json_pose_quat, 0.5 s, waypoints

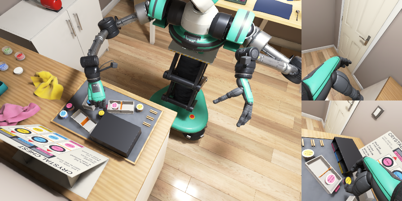R 598 -250 104, 0 0 -100, 78 63 1, 27, tips 15 18 125, 15 76 126, 6 43 74, -9 40 65, -21 38 59. L 499 280 294, 66 -37 -65, -36 -92 17, 96, tips 15 12 123, 21 -106 124, 4 -106 125, -13 -107 122, -28 -104 102. Base. Camera 960 190 976, -47 -24 -85, -45 89 0
{"right": {"position": [0.598, -0.250, 0.104], "rotation": [0.000, 0.432, 0.902, 0.003], "gripper": 0.027, "thumb": [0.015, 0.018, 0.125], "index": [0.015, 0.076, 0.126], "middle": [0.006, 0.043, 0.074], "ring": [-0.009, 0.040, 0.065], "little": [-0.021, 0.038, 0.059]}, "left": {"position": [0.499, 0.280, 0.294], "rotation": [0.151, 0.898, -0.133, 0.390], "gripper": 0.096, "thumb": [0.015, 0.012, 0.123], "index": [0.021, -0.106, 0.124], "middle": [0.004, -0.106, 0.125], "ring": [-0.013, -0.107, 0.122], "little": [-0.028, -0.104, 0.102]}, "base": [0.000, 0.000, 0.000]}

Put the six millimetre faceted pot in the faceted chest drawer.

{"right": {"position": [0.620, -0.263, 0.099], "rotation": [0.002, 0.584, 0.811, 0.005], "gripper": 0.029, "thumb": [0.015, 0.017, 0.125], "little": [-0.021, 0.039, 0.059]}}
